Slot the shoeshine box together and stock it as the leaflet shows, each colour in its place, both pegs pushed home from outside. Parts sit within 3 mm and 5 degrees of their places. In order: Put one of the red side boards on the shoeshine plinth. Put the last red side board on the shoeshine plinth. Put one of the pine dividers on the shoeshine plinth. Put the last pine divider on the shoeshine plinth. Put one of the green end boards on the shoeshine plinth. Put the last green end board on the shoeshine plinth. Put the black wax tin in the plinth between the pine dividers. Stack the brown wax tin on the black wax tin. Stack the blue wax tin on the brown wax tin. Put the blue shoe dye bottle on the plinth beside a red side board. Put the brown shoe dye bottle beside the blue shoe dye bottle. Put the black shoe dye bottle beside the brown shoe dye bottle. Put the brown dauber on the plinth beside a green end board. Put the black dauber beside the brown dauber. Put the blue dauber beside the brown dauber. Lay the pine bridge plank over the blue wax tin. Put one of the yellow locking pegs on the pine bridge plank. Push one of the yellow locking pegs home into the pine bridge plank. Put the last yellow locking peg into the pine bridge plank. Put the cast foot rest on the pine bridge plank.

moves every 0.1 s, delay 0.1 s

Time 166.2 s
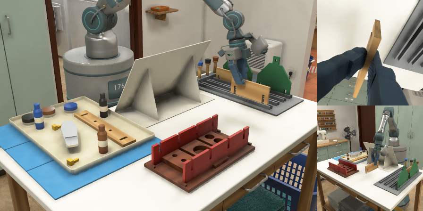C524 R580632583520596480573499569008e500516636

R469491455
R468492455
R468492455
R469492455
R469492455500499501500
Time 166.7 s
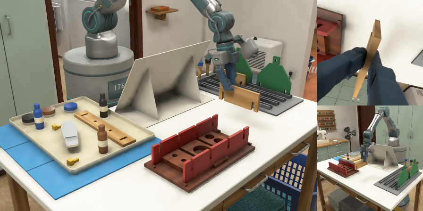C524 R566628561520596481573499569008e490515625

R468492456
R469492455
R469492456
R469492456
R469492455
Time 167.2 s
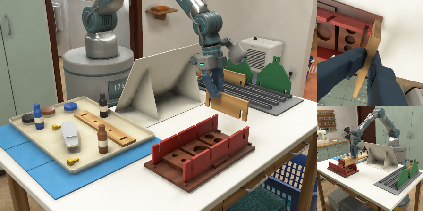C524 R549625536519596481572499570008e482518613

R471494458
R474498463
R481506474
R490515487
R497516497
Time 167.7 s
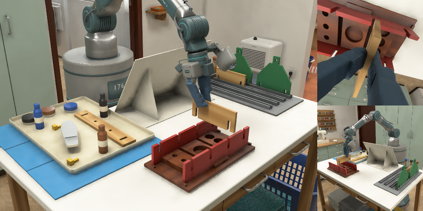C524 R538627519519596481572499570008e478525604

hold
hold
R499498502500500499500
hold
hold
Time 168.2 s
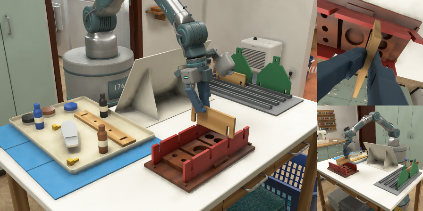C524 R538629519520596481572499569008e478526603

hold
hold
R500498502
R501498503
R502498503
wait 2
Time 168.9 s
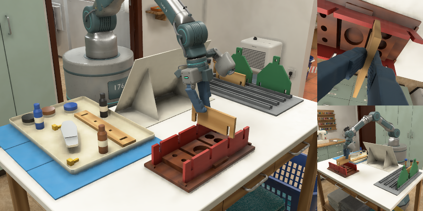C524 R539629519520596481572499570008e478526603

hold
R499499502
R498500502499500500500
R498501502
hold
R500502501
R500506501
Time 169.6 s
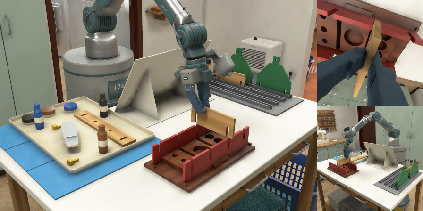C524 R538630520520596480572500569008e478526603

R500513501
R500517502
R500517501499500499500
R500514501
R499511502
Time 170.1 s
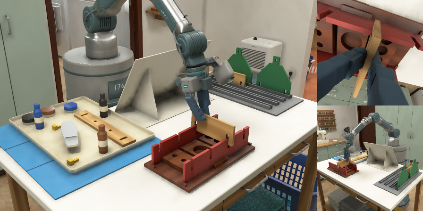C524 R538638519520596480572499569008e479529601

R499509502
R500510501
R500513501
R500514501
R500513502
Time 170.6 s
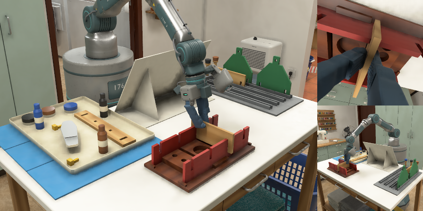C524 R538646519520596480572499569008e480533600

R500509501
R499505501
R499501501
R499500502
hold
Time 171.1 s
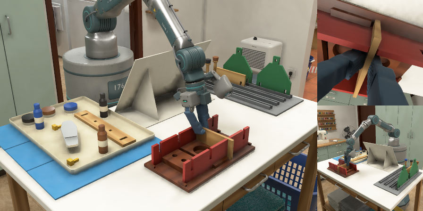C524 R538649519520596480572499569008e481535599

hold
R500500502500500500514
R500500502500500500508
hold
hold
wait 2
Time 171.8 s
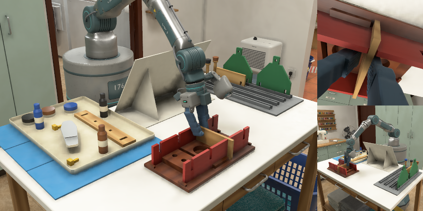C524 R538650520520596480572499569016e481535599

R500497501
R501496502
R501487503
R501475503
R503466505500500500507
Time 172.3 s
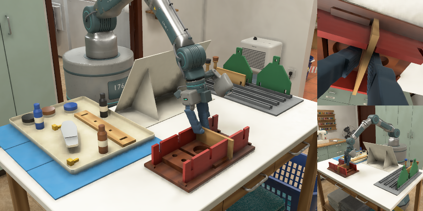C524 R539645520520596480572499569016e480532600

R509464512
R518472522
R528484534
R534493541
R536495543
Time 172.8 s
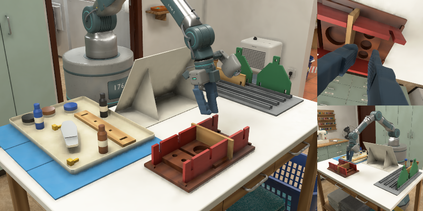C524 R550633533520596480572499569023e484523610

R535495543
R534495544
R534495544
R533496544
R533496544
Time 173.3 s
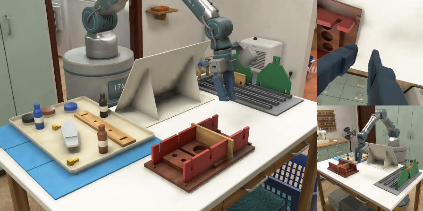C524 R568632556520596480572499569023e493520622

R532495544500500500500
R531496545
R531497546
R529497546
R527497547
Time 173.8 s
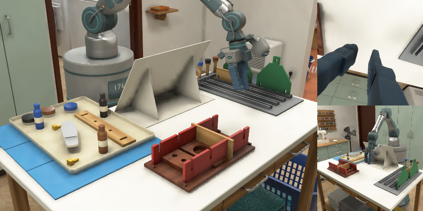C524 R585630581520596480572500569023e501519634

R523498549
R518499551
R511499553
R506499554
R501500555
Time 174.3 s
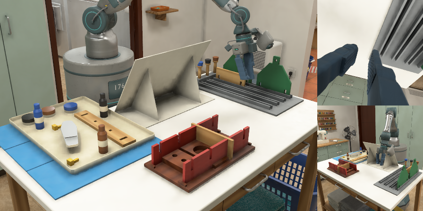C524 R594630608520596480572500569023e505517648

R499501555
R496501554
R494500554501501501500
R492500554
R491501555
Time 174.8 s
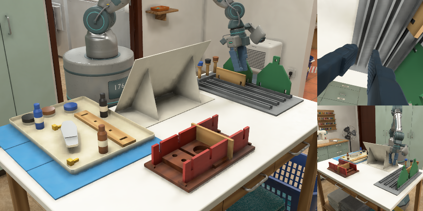C524 R592631638519596480573500569023e505512663

R490500554
R489500554
R488501553500500500500
R487501553
R488500547
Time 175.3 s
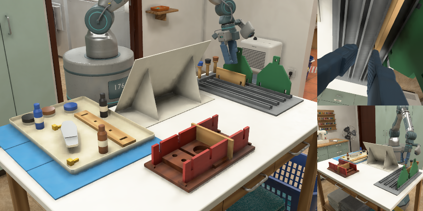C524 R587633667519596479573500568023e502509677

R490500537
R493500523
hold
R498499501
hold
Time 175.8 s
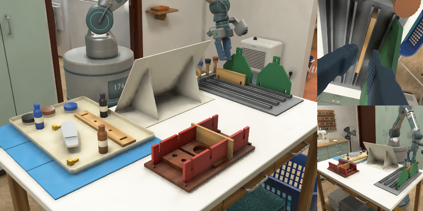C524 R584633677519596480573500569023e501508682

hold
hold
R498498500
R498498499
R498498499
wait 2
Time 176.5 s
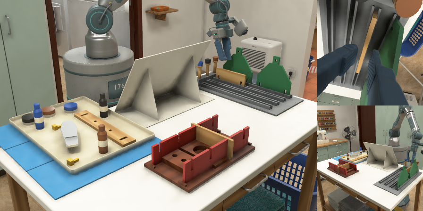C524 R584633677519596480573500569023e501508682

R497506499500501499500
R497515499
R497524499
R498528499
R498527500
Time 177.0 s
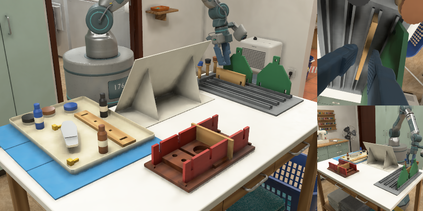C524 R584643677520596480573499568023e505512682

R497523500
R497516499
R496508498
R497503499501500500500
hold
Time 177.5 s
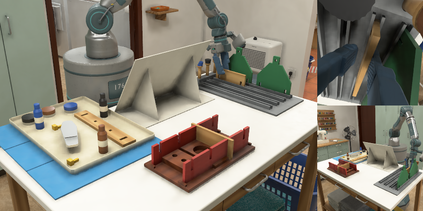C524 R583651676519596480573499568023e509516682

hold
R499498500500500500477
hold
hold
hold
hold
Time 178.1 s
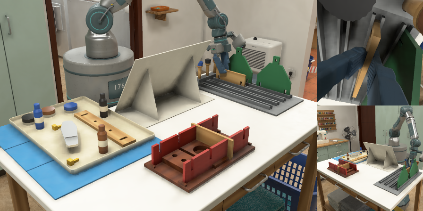C524 R583651676519596481573499568008e509516682

hold
R498496500
R498487500
R499474499
R499459496
R498449492
